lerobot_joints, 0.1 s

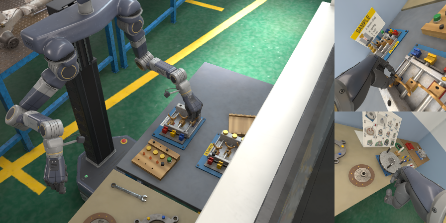R joints 107 54 -77 111 34 -83 39, 356 -521 222, 0 0 -100, 67 -75 0, 10, tips 18 29 106, 18 65 108, 6 43 74, -10 40 66, -21 39 59. L joints 80 17 -90 101 14 -62 -1, 473 195 69, 3 5 -100, -97 23 -2, 0, tips 15 -38 124, 24 -55 126, 7 -45 62, -10 -43 56, -22 -42 50. Torso joints 619. Base. Camera 1122 -849 1358, -43 55 -71, 80 60 -2
{"right_j1.pos": 106.7, "right_j2.pos": 53.6, "right_j3.pos": -77.4, "right_j4.pos": 111.0, "right_j5.pos": 34.2, "right_j6.pos": -83.3, "right_j7.pos": 38.7, "right_grip.pos": 11, "right_thumb_x.pos": 17.6, "right_thumb_y.pos": 29.0, "right_thumb_z.pos": 106.3, "right_index_x.pos": 17.7, "right_index_y.pos": 65.1, "right_index_z.pos": 108.2, "right_middle_x.pos": 6.3, "right_middle_y.pos": 43.2, "right_middle_z.pos": 73.8, "right_ring_x.pos": -9.6, "right_ring_y.pos": 40.3, "right_ring_z.pos": 65.5, "right_little_x.pos": -21.3, "right_little_y.pos": 39.2, "right_little_z.pos": 59.2, "left_j1.pos": 80.3, "left_j2.pos": 16.9, "left_j3.pos": -90.5, "left_j4.pos": 101.0, "left_j5.pos": 14.4, "left_j6.pos": -62.0, "left_j7.pos": -0.8, "left_grip.pos": 0, "left_thumb_x.pos": 14.7, "left_thumb_y.pos": -38.0, "left_thumb_z.pos": 123.8, "left_index_x.pos": 24.1, "left_index_y.pos": -54.6, "left_index_z.pos": 125.7, "left_middle_x.pos": 6.5, "left_middle_y.pos": -45.2, "left_middle_z.pos": 62.3, "left_ring_x.pos": -10.1, "left_ring_y.pos": -43.2, "left_ring_z.pos": 55.9, "left_little_x.pos": -22.0, "left_little_y.pos": -41.9, "left_little_z.pos": 50.5, "t1.pos": 618.5, "forward.pos": 0.0, "left.pos": 0.0, "turn_left.pos": 0.0}

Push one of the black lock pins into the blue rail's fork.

{"right_j1.pos": 106.6, "right_j2.pos": 53.6, "right_j3.pos": -77.4, "right_j4.pos": 111.0, "right_j5.pos": 34.2, "right_j6.pos": -83.3, "right_j7.pos": 38.8, "right_grip.pos": 11, "right_thumb_x.pos": 17.6, "right_thumb_y.pos": 29.1, "right_thumb_z.pos": 106.3, "right_index_x.pos": 17.8, "right_index_y.pos": 65.0, "right_index_z.pos": 108.1, "right_middle_x.pos": 6.2, "right_middle_y.pos": 43.4, "right_middle_z.pos": 73.4, "right_ring_x.pos": -9.6, "right_ring_y.pos": 40.4, "right_ring_z.pos": 65.5, "right_little_x.pos": -20.6, "right_little_y.pos": 38.8, "right_little_z.pos": 59.3, "left_j1.pos": 82.0, "left_j2.pos": 16.1, "left_j3.pos": -92.3, "left_j4.pos": 101.0, "left_j5.pos": 12.8, "left_j6.pos": -61.2, "left_j7.pos": -1.1, "left_grip.pos": 0, "left_thumb_x.pos": 18.3, "left_thumb_y.pos": -56.2, "left_thumb_z.pos": 117.2, "left_index_x.pos": 20.0, "left_index_y.pos": -37.0, "left_index_z.pos": 117.6, "left_middle_x.pos": 6.5, "left_middle_y.pos": -45.3, "left_middle_z.pos": 62.2, "left_ring_x.pos": -10.4, "left_ring_y.pos": -42.6, "left_ring_z.pos": 56.1, "left_little_x.pos": -21.2, "left_little_y.pos": -41.1, "left_little_z.pos": 51.2, "t1.pos": 618.5, "forward.pos": 0.1, "left.pos": 0.1, "turn_left.pos": 0.0}
